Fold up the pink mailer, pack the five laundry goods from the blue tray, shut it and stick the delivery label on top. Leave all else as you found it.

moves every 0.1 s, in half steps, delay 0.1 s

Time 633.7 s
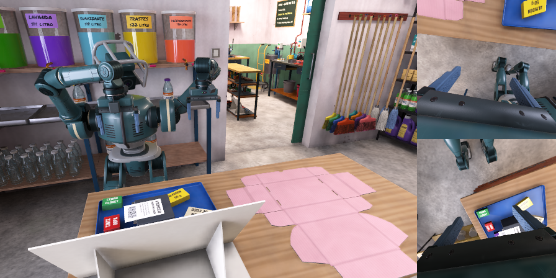C524 R420586455500600500599500516110e351545482 L496587499499600501402499483110e503547572

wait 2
R504500502501502497500
R510502505505504492500
R517502508507508489500
R523502511510512482500
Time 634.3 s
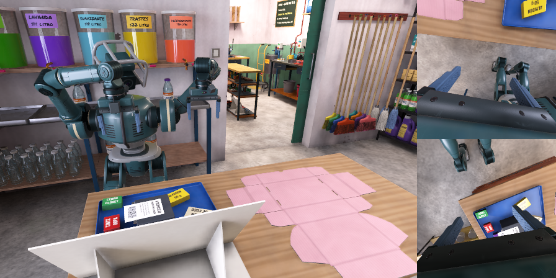C524 R421587455503600502599497514110e351546482 L496587499499600500402499483110e503547572

R532502518514516477500e486500497
R539500521518520475500e486500497
R543494525522526470500e484502493
R549486526529530466500e478508490
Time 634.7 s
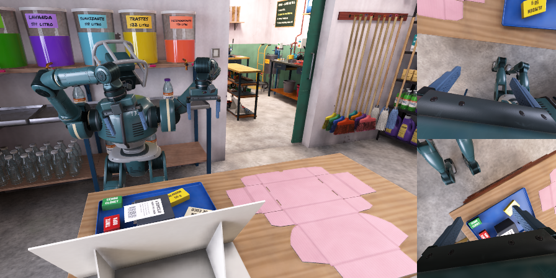C524 R428587459520597511598480500110e349546481 L496587499499600500402499483110e503547572

R552478527535534465500e478508490
R554470528541538463500e475508490
R556460527547542462500e471510487
R554448523554548462500e468512487
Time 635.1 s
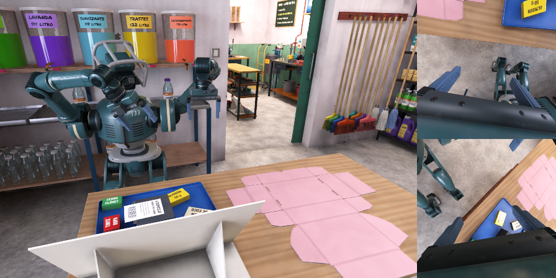C524 R439582465549583525585460467110e344547479 L496587499499600500402499483110e503547572

R551434514563552461500e467512488
R546424502571554463500e464514487
R538418489580556463500e464516487
R527414472589556465500e461518486
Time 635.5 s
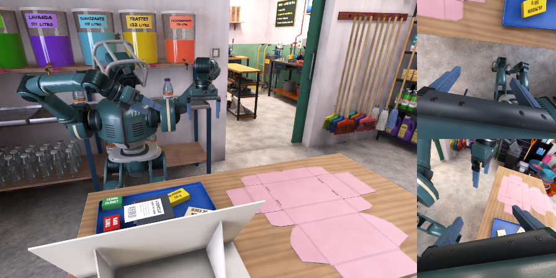C524 R450568467580551533553468421110e338550476 L496587499499600500402499483110e503547572

R515412451597556467500e461520486
R501416433602556468500e460518489
R488430416608556469500
R472442397611556470500
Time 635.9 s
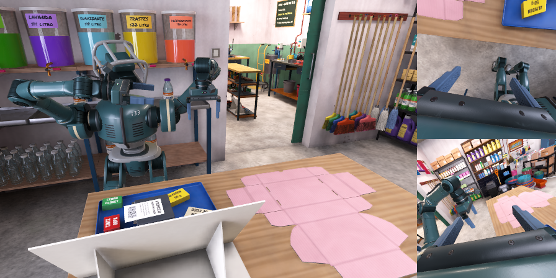C524 R452550456598510516513526404110e330553474 L496587499499600500402499483110e503547572

R457460383612556469500
R442478374609558468500
R427500373607558467500
R412518376602558468500
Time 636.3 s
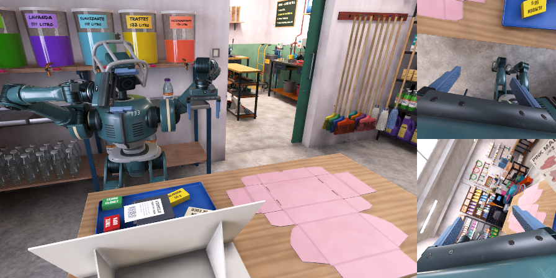C524 R442543431596491473495588452110e321557473 L496587499499600500402499483110e503547572

R398536384598560468500
R388550397592562470500
R381564416587562470500
R377574433584562472500
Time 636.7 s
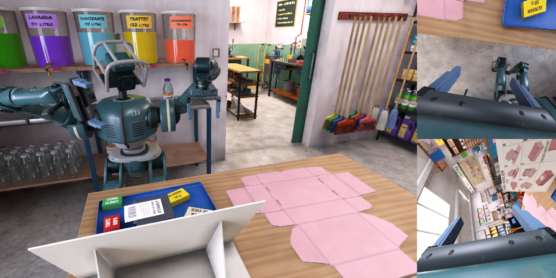C524 R420551409573505432512597520110e312560474 L496587499499600500402499483110e503547572

R372582452579562475500
R374584474574562478500
R375584492570562480500
R379580509567560483500
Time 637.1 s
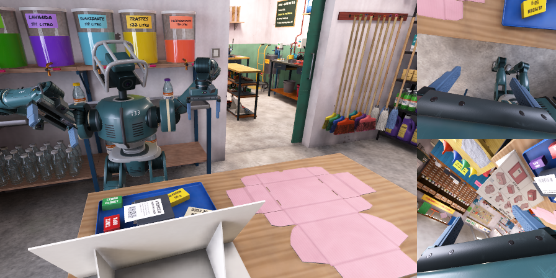C524 R393569400542538417546569555110e305563476 L496587499499600500402499483110e503547572

R384574524563558485500
R393564535558556488500
R400554543555552490500
R406544546551548492500
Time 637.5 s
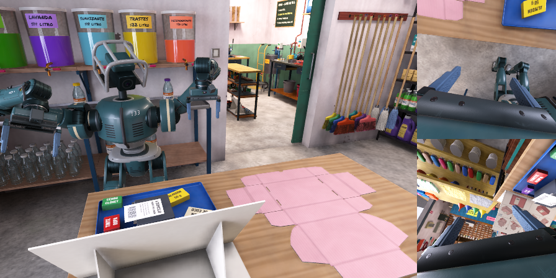C524 R370584406515570430576537553110e298564479 L496587499499600500402499483110e503547572

R414532548549544491500
R424522549545540493500
R435512547542534493500e486512504
R443506544538528493500
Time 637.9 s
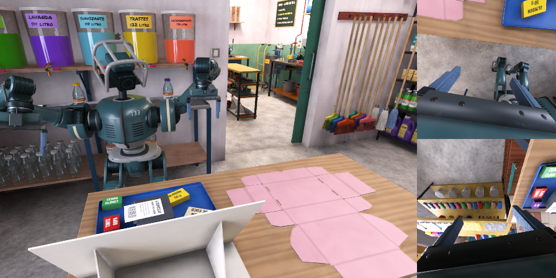C524 R352590416502589455592516536110e294566482 L496587499499600500402499483110e503547572

R451502542534524494500
R459498537529520494500
R468496532525514494500
R473498526520510497500
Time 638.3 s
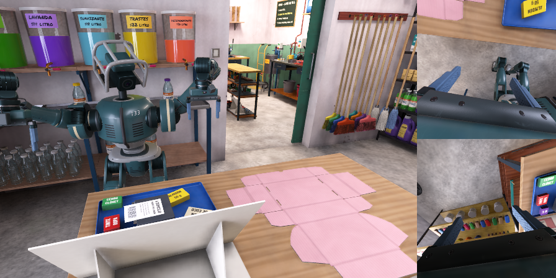C524 R343590425501597477597504522110e291568483 L496587499499600500402499483110e503547572

R479498520515508498500
R487498513511506498500
R494498506
hold
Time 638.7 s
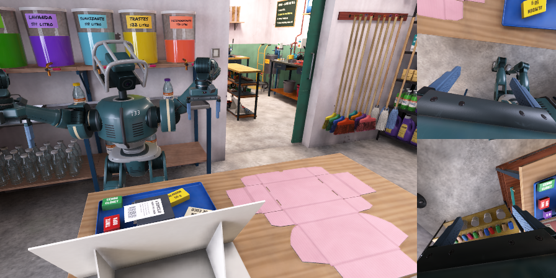C524 R339590429502599486599500517110e290568484 L496587499499600500402499483110e503547572

hold
hold
L500498493496500498500
L501496471484498493500
L501486436468496487500e505502492
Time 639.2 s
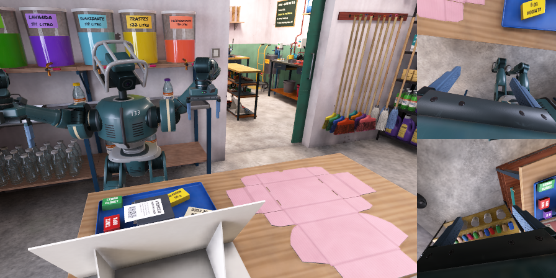C524 R339590429502599486599500517110e290568484 L496587497501600498402500483110e503547572

L498470405449494482500e511506487
L487450383435496481500e512508488
L475430379426500482500e510506489
L463414389424506488500e510506489
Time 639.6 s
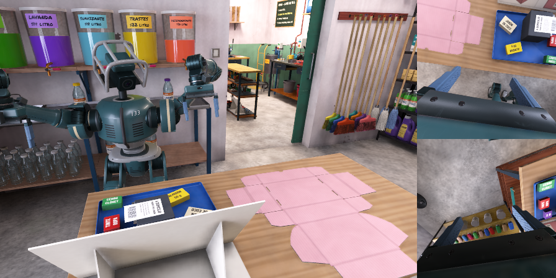C524 R339590429502599486599500517110e290568484 L494580477513591461403505478110e504547570

Re500506496 L456412412433510494500e512508493
L461426440448510499500e509508495
L475452466469506500500e505506497
L487480487487504501500e503504498
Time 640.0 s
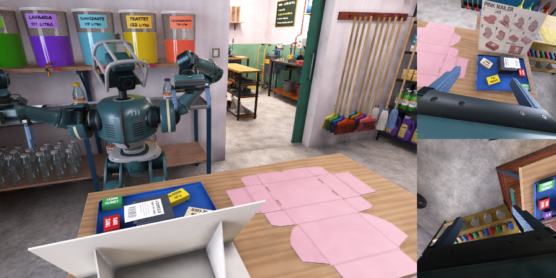C524 R339590429502599486599500517110e290569483 L486563461514566427402501482110e506548568

hold
hold
hold
hold
B500502500
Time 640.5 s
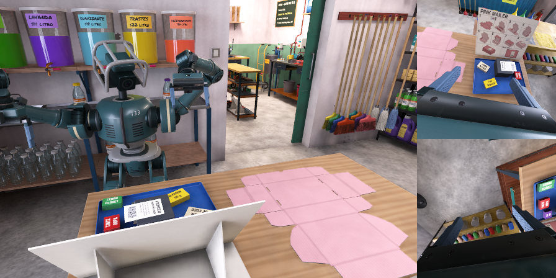C524 R339590429502599486599500517110e290569483 L486562460513564424401500483110e506549567

B500504501
B501507501
B502510502
L502500499 B502514502
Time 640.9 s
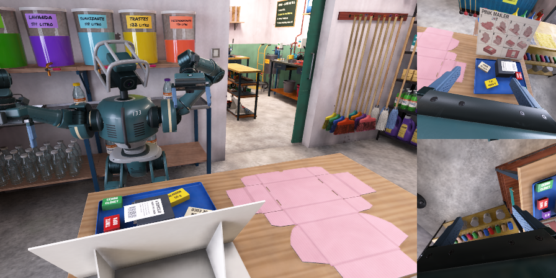C524 R341590429502599486598500517110e291569483 L488562460513564424401500483110e508549568

B502517502
B502519503
B502521503
B502524504
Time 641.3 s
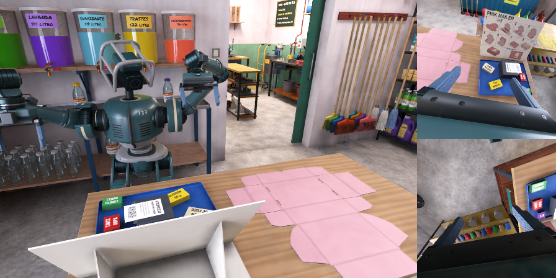C524 R349590429502599486598500518110e299569483 L496562461514564425402500482110e515549569

B503526504
B503528505
B503530505
B503533505
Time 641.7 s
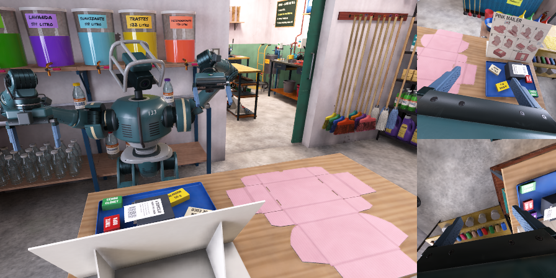C524 R362590429503599486598500519110e310569482 L508562463514564425402500481110e525549571

B504535505
B504536505
B504537506
B504538506
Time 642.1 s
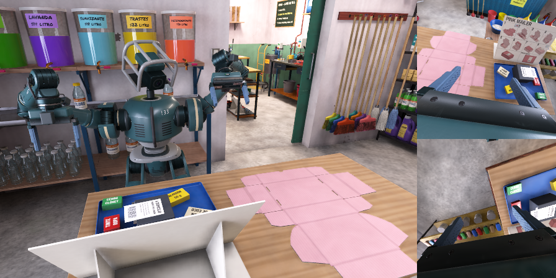C524 R379590430503599486598500521110e326569482 L525562466516564425402500479110e539549574

B505539506
B505540506
B504541506
B504541506
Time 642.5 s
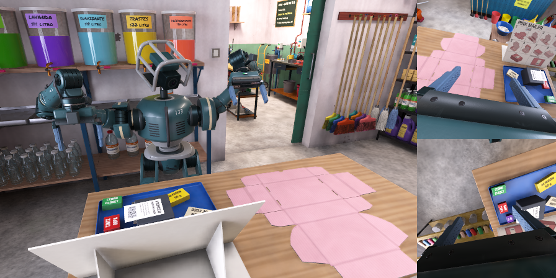C524 R398590430503599486597500523110e344569482 L543562469517564425403500478110e556549578

B504541506
B505541507
B505541507
B504540506
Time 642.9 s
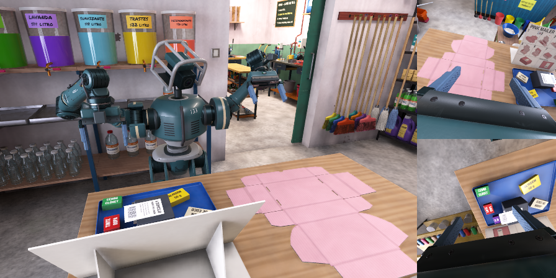C524 R418590432503599486597500524110e363569482 L562562473518564426403500476110e573549582

B504539506
B504538506
B504537506
B504536505
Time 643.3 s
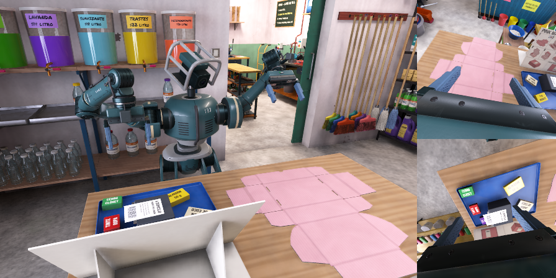C524 R437590433503599487597500526110e381569483 L580562478520564426403500474110e589549586

B504534505
B504532505
B503530505
B503528504
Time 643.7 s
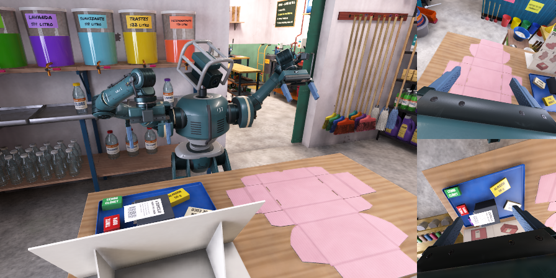C524 R453590435504599487596500528110e396569484 L596562481521564426404500473110e603549590

B503526504
B503524504
B502522504
B502519503
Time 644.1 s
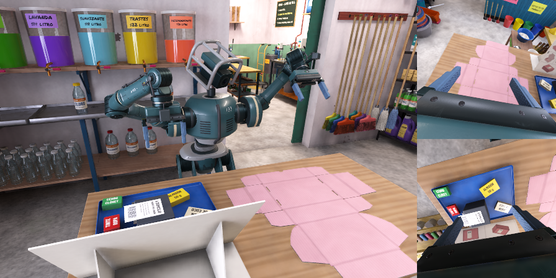C524 R465590436504599487596500529110e409569484 L607562484522564427404500471110e614549593

B502516502
B501513502
B501510501
B501507501
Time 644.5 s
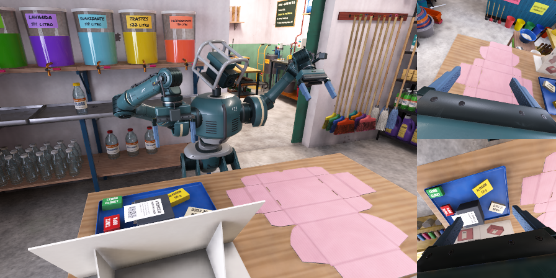C524 R472590437504599487596500529110e416569485 L614562486522564427404500471110e621549596

B501504501
hold
hold
hold
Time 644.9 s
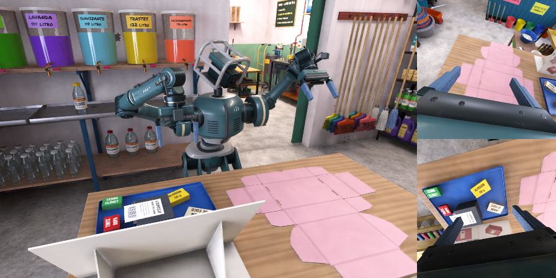C524 R474590437504599487596500530110e419569485 L616562487522564427404500471110e623549596

hold
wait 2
L506500501
L516502507499496503500
L531504512497492507500
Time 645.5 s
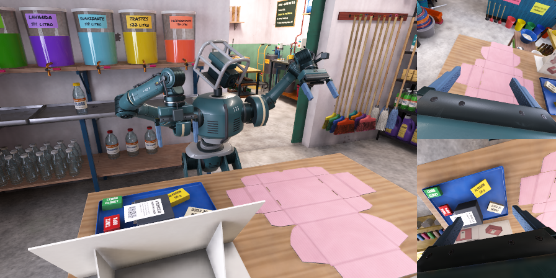C524 R474590437504599487596500530110e418569485 L616562487522564427404500470110e623549596

L544506518496490509500
L557510524495488510500e516530526
L566516528496484512500e518534529
L573524531496482517500e521544527
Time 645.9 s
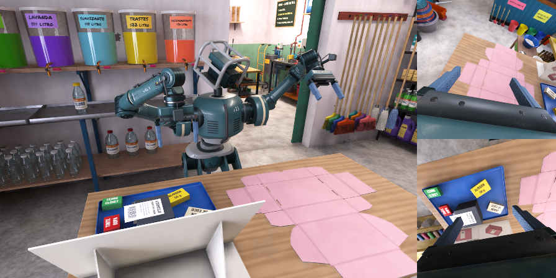C524 R474590437504599487596500530110e418569485 L626564491524564427407492463110e626554600

L577536530495482519500e527556525
L577548530496484521500e531564523
L573560528497484523500e532570518
L564572520500486526500
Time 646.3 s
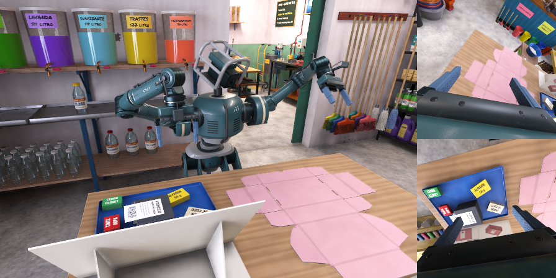C524 R474590437504599487595500530110e418569485 L642573498523565428415478453110e631566605

L552584508501490528500
L537592496502494527500e534582486
L520596483506498525500e534584475
L502600468507502524500e533584461
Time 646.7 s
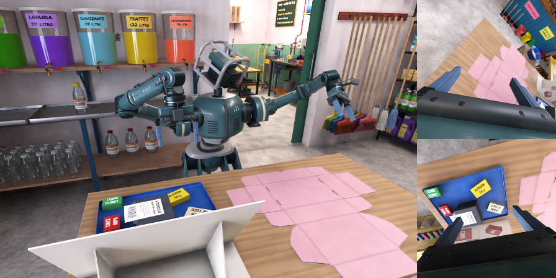C524 R474590437504599487596500530110e418569485 L651591498514569429424462448110e639583606

L481598453509506523500e529576447
L460592442510510517500e525568433
Re500500500 L444586436513514513500e521560424
L429574431512518509500e518546414
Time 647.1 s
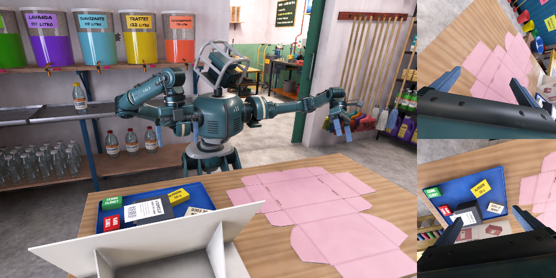C524 R474590437504599487596500530110e418569485 L646611488500575434427455449110e645599595

L415564426514522503500e513534406
L409558429515524498500e506522403
L416544439514522492500e499510407
L419532444513522487500e496492413
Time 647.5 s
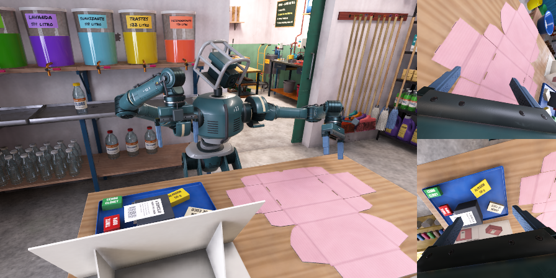C524 R474590437504599487596500530110e418569485 L628624473489581443420459457110e647607576

L423526451513522483500e491482416
L433520459512518481500e487478421
L442516467511516479500e486474431
Re502500499 L453510473510514478500e484468439
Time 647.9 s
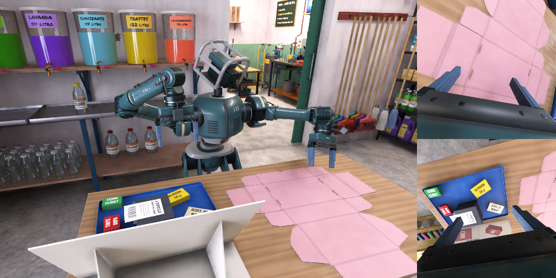C524 R474590437504599487596500530110e418569485 L613629464493587452410474466110e645604558

L462506476508512479500e482466448
L469502479506510480500e482466455
L477500486505508481500e484470466
L484500489504506483500e486474473
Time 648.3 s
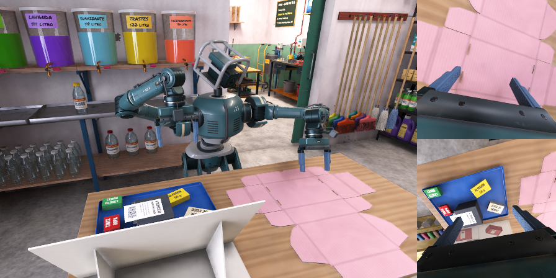C524 R474590437504599487596500530110e418569485 L605630459503590457404491473110e642597547

L490500492503504486500
L493498493502504492500
L496500498501502494500
hold
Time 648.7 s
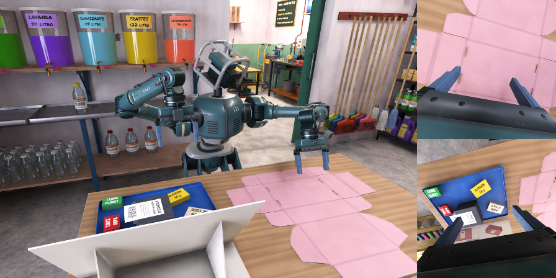C524 R474590437504599487596500530110e419569485 L603629457510591459403500476110e639593542

L498500501500500500500
L500500500
hold
R513506499500500500460 L501504494503500501490
R551522492500500500460 L505516478509500504500
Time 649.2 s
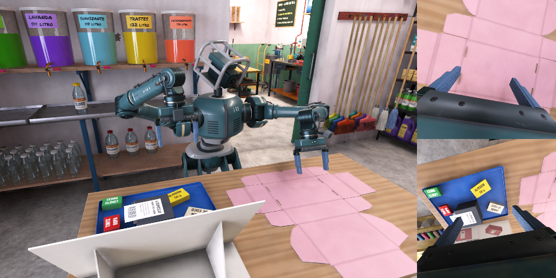C524 R474590437504599487596500530110e419569485 L603629457510591459403500476110e639593542

R588538486500500500460 L510530463515500505500
R604546483500500500460 L515536456519500505500
R606544485500502500460e571492466 L513536457519500505500
R606544485500502500460e576494470 L512536458518500506500
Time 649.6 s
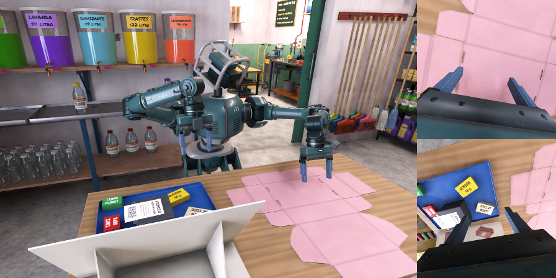C524 R492598435504599487596500529074e428569479 L605635450507595470403500476100e635594535

R606544485500500500460e581498471 L510536463515500505500
R606546485502500499460 L508538474510500501500
R604544486501500497460 L503536486504500500500
R604544486499500498460 L501534494
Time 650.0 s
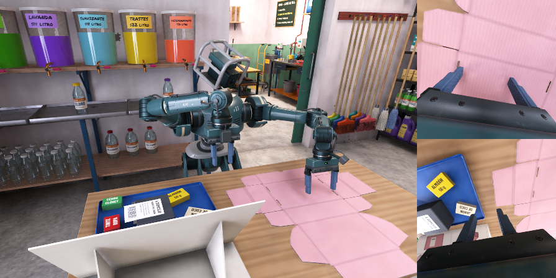C524 R514607431503599488596500529040e445569473 L607643443505598479403500476100e629596526

R604544486499500498464 L501528497
R606544485e602516494 L502520499500500500500
R592540486 L502520499
R555524490
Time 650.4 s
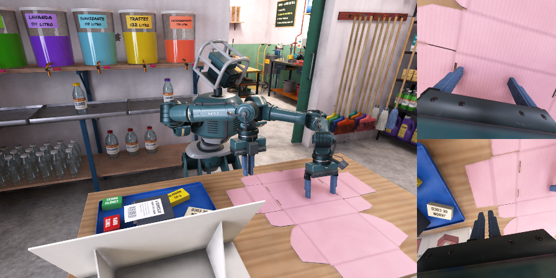C524 R536616428504599487596500529004e466572470 L607647443506598479403501476100e629598525

R517508494
hold
hold
hold
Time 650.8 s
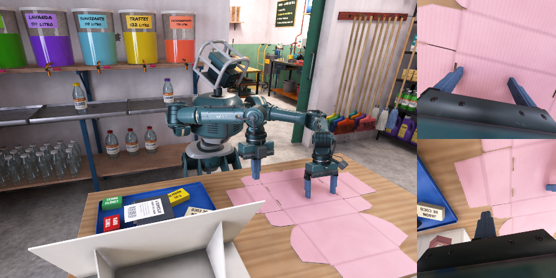C524 R540618428504599487596500529000e473574470 L607647443506598479403501476100e629599525

hold
R502502496
hold
R502502496
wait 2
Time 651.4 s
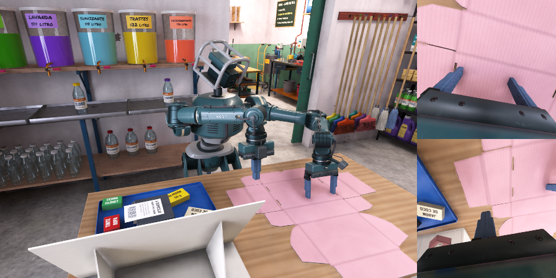C524 R540618427504599487596500529000e473574470 L607647443506598480403501476100e629599525

R502520499
R502538499 L499516503
R501548497 L493516523e515502517
R502546499 L487516548501498502500e526500535
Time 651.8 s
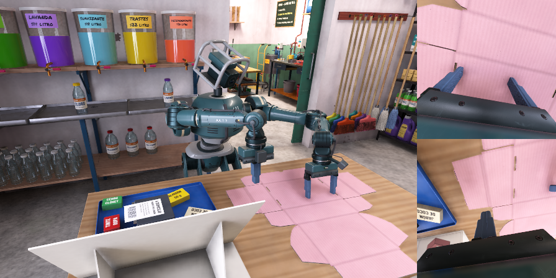C524 R540623427504599487596500529000e472576469 L607647443506598479403501476100e629599525

R501544502e499516494 L483518564502496503500e532502541
R502544499500502500500e497514495 L484518566
R502542499 L484518566504496502500
R501548502 L482518567502494503500
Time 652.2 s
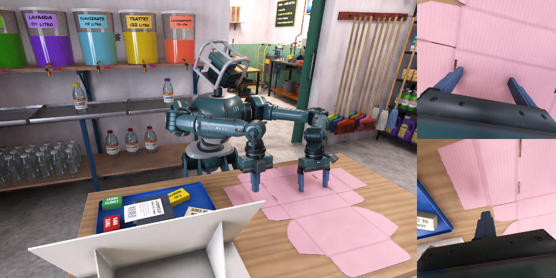C524 R540632427504599487596500528000e471579468 L604647454507597478403501475100e634598532

R502544499 L482518567
R502542499 L483518564505496504500
R502528499 L488518542
L495518522
